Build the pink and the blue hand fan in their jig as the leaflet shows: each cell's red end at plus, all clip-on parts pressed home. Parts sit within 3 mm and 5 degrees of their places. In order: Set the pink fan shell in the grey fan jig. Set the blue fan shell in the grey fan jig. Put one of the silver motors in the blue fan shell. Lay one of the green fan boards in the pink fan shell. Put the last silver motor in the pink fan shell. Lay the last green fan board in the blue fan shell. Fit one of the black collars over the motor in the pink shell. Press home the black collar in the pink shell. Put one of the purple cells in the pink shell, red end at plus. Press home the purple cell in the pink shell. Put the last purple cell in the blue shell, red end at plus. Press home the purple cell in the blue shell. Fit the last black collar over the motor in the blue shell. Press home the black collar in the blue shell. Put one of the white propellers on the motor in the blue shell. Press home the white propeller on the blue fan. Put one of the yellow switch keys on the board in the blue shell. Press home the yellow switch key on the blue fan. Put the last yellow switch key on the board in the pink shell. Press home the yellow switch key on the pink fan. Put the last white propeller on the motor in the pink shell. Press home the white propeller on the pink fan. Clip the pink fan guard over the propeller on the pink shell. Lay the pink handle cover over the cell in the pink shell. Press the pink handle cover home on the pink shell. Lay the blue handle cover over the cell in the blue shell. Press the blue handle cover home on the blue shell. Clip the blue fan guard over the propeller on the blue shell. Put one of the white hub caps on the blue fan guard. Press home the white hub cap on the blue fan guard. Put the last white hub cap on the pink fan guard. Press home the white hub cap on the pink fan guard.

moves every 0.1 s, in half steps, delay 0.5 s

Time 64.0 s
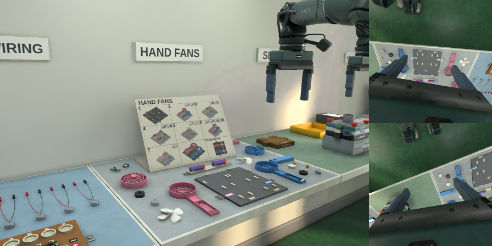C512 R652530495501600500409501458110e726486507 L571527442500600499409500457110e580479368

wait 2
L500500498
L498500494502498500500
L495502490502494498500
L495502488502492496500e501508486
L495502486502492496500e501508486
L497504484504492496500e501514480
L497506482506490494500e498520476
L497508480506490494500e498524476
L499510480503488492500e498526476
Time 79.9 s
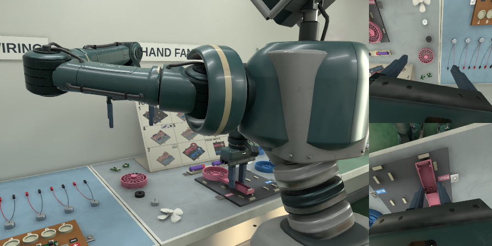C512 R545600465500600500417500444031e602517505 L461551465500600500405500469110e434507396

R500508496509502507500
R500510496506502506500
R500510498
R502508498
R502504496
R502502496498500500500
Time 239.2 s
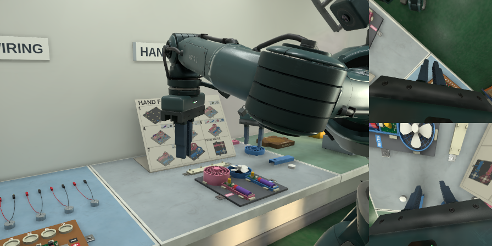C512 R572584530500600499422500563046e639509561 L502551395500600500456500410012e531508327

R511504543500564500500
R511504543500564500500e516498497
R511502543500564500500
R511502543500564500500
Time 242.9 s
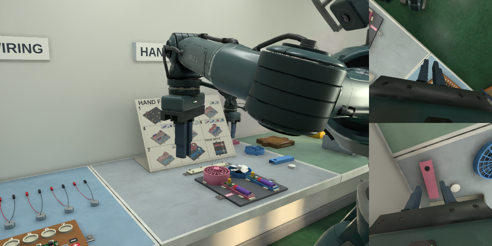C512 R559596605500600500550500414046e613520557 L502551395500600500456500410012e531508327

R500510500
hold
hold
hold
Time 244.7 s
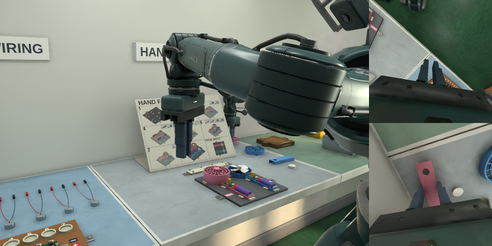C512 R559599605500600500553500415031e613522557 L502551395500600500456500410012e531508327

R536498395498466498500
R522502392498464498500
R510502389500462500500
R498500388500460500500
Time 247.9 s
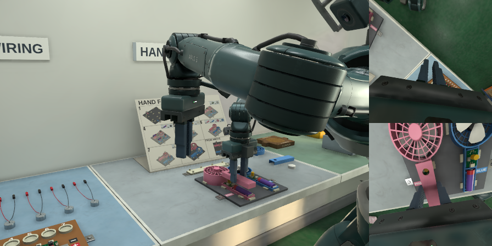C512 R546594464501600499583499556031e575512529 L502551395500600500456500410012e531508327

R500524500
R500520500
R500514500
R500510500
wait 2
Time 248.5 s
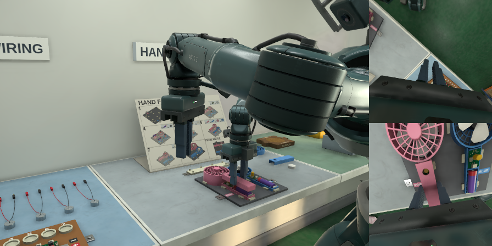C512 R546597464501600499583500556031e574513529 L502551395500600500456500410012e531508327

R500504500500500500510
R500504500500500500509
hold
R500500500
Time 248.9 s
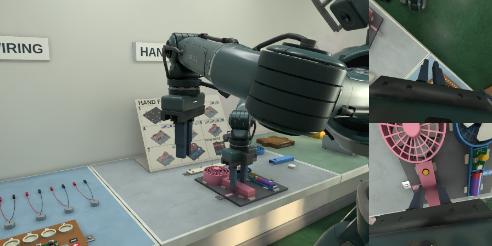C512 R546600464501600499583500556031e574516528 L502551395500600500456500410012e531508327

R500498500
R500490500
R500480500
R502476502
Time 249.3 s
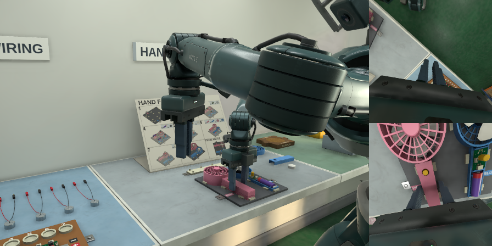C512 R546601464501600499583500556040e574516528 L502551395500600500456500410012e531508327

R504480502
R504488500
hold
hold
hold
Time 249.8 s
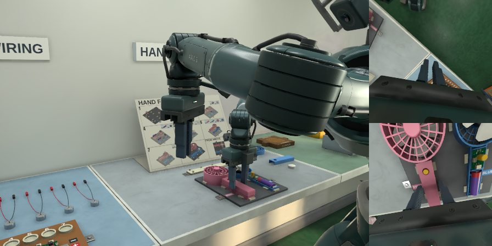C512 R546599464501600499583500556040e574515528 L502551395500600500456500410012e531508327

R500500500500500500472
hold
hold
hold
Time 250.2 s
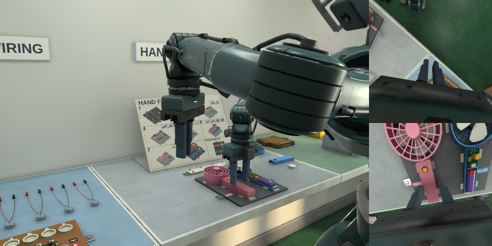C512 R547596464501600499583500556040e575513529 L502551395500600500456500410012e531508327

hold
hold
R500504500
R500510500
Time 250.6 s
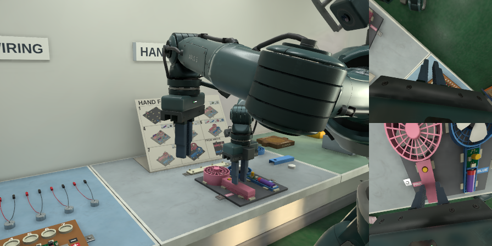C512 R547596464501600499583500556021e575513529 L502551395500600500456500410012e531508327

R500518500
R500522500
R500528502
R500532502
R500534502
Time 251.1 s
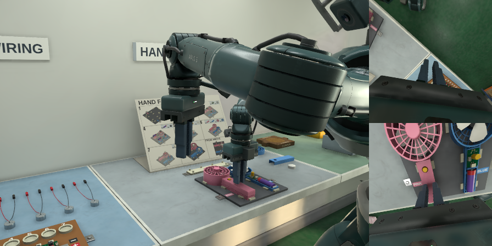C512 R547596464501600499583500556012e575513529 L502551395500600500456500410012e531508327

hold
hold
R500510502
R500488502e500488498
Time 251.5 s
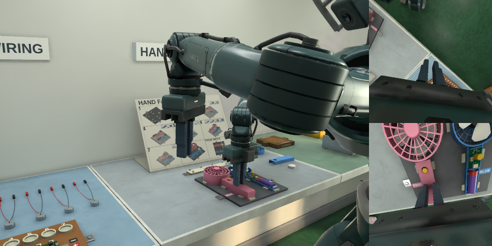C512 R547598464500600499583500556012e574514529 L502551395500600500456500410012e531508327

R500484500e500486498
R502488498e500488500
Re500494500
hold
hold
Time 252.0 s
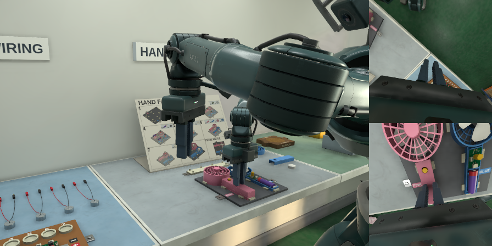C512 R547598464501600499583499556012e574514529 L502551395500600500456500410012e531508327

R509486511500504500534
R520476525500510500500
R535478546500520500500
R551486564500530500500
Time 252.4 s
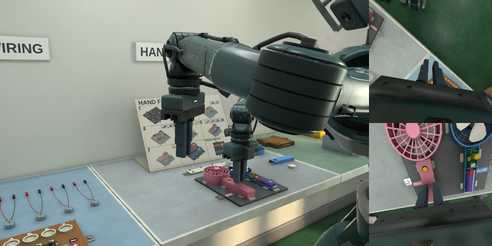C512 R547596464501600499583500556012e574512529 L502551395500600500456500410012e531508327

R562492576500540500500
R566494581500548500500
R566498581500552500500
R566500581502558500500e598496555
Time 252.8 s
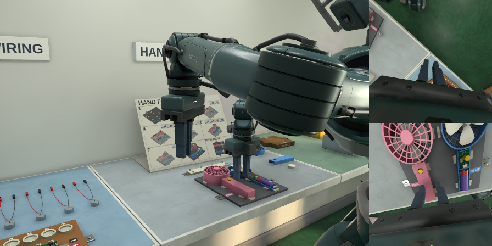C512 R550592468501600499586500551031e577510531 L502551395500600500456500410012e531508327

R566500581502560498500e606494548
R566500581500560498500
R564502580500560500500
R564502580500560500500
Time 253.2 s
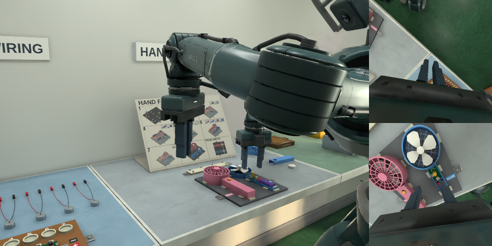C512 R563591485500600499598500522046e592508546 L502551395500600500456500410012e531508327

R566500581500560498500e643532508
R568500583500560498500e648528493
R568504585502556498500
R566504583502550500500
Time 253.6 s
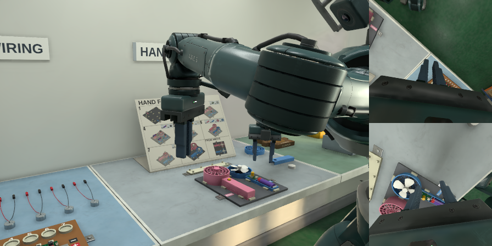C512 R577590502500600499597500477046e616508558 L502551395500600500456500410012e531508327

R564506578500544500500
R562508574500538498500
R550512558500526498500
R537514543502514498500
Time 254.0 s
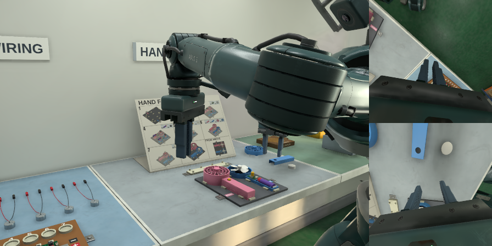C512 R590590520500600499578499437046e647513561 L502551395500600500456500410012e531508327

R522514526502506500500
R509512515
hold
R500504502
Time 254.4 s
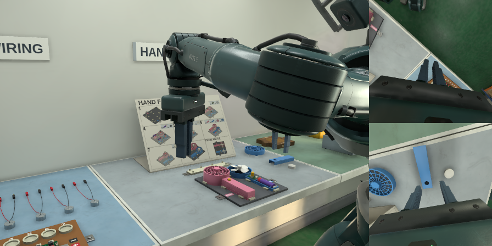C512 R603592536500600499555499416046e673518552 L502551395500600500456500410012e531508327

hold
hold
hold
R500510500
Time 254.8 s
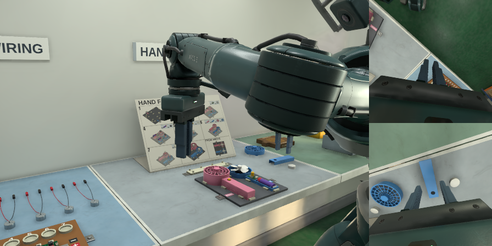C512 R607595542500600499551499414046e680520549 L502551395500600500456500410012e531508327

R500524500
R500536500
R500538500
R500532500
R500522500
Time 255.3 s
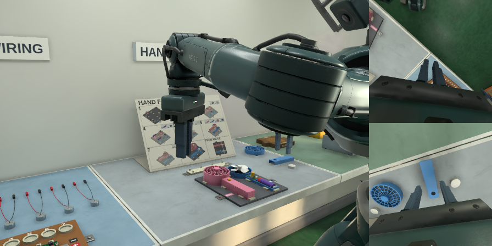C512 R607595542500600499551499414046e679520549 L502551395500600500456500410012e531508327

R500512500
hold
hold
R498500500
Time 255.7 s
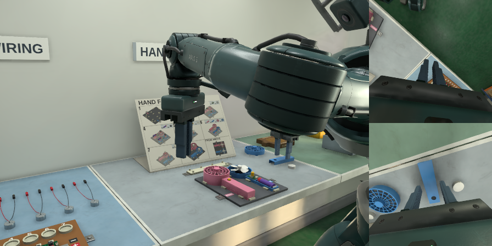C512 R607602542500600499551499414046e677519550 L502551395500600500456500410012e531508327

hold
hold
hold
R500500500500500500482
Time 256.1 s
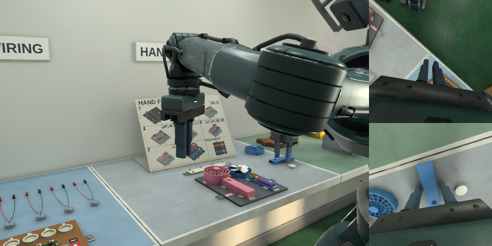C512 R607605542500600499551499414046e675519551 L502551395500600500456500410012e531508327

hold
hold
hold
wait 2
R500492500500496500496
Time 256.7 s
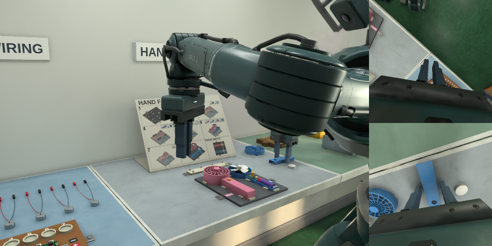C512 R607605542500600499551499414046e675519551 L502551395500600500456500410012e531508327

R500476498500488500500
R497464492500474500500
R491460483500456500500
R486466477500444498500
R482474471500438498500
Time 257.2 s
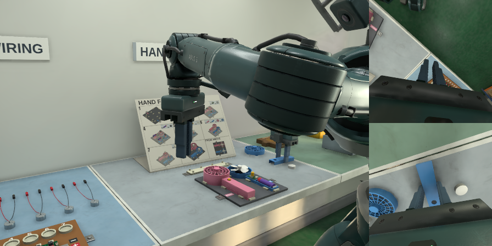C512 R607605542500600499551499414031e675519551 L502551395500600500456500410012e531508327

R480480469500436500500
R480484467500436500500
R482490469500436500500
R482492471500436500500
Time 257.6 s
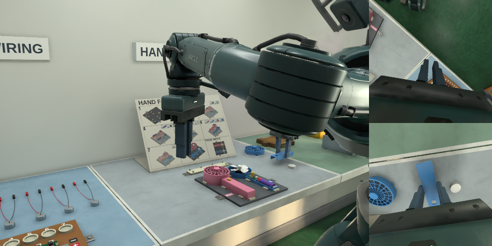C512 R606598540500600499567500426031e677519550 L502551395500600500456500410012e531508327

R482492471498434500500
R482494473498436500500
R482496473500436500500
R482496473500436500500
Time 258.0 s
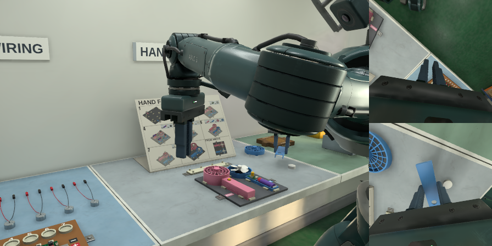C512 R602593533501600499594499465031e672518553 L502551395500600500456500410012e531508327

R484498473500436500500
R484498475500436500500e463492513
R484498475500436502500e463492513
R484498475500436502500e463494511
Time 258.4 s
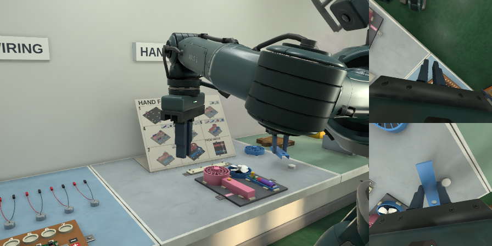C512 R599592527501600499599499513031e665517556 L502551395500600500456500410012e531508327

R484498475500434500500e460496507
R484498475500436500500e460494507
R484500475500436500500e460494507
R484500475500434500500e458494505
